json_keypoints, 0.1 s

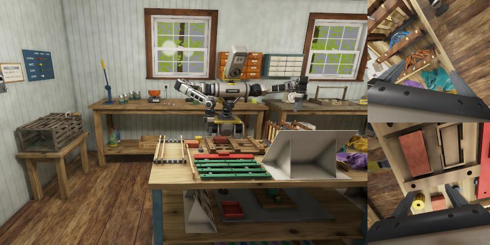R 417 -230 929, 0 0 -100, 100 0 0, 80. L 360 429 1092, 0 0 -100, -71 71 0, 110. Base. Camera 1784 -455 1403, -96 3 -28, 2 100 1
{"right": {"points": [416.7, -230.5, 1048.8, 367.4, -230.3, 928.6, 466.9, -229.9, 928.9]}, "left": {"points": [359.7, 429.0, 1212.5, 314.0, 475.4, 1092.6, 405.6, 383.3, 1092.4]}, "base": [0.0, 0.0, 0.000]}

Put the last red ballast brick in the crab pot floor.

{"right": {"points": [426.4, -290.8, 1046.8, 377.0, -290.2, 926.6, 476.6, -290.6, 927.0]}, "left": {"points": [359.8, 429.2, 1212.1, 314.0, 475.7, 1092.3, 405.7, 383.5, 1091.9]}}
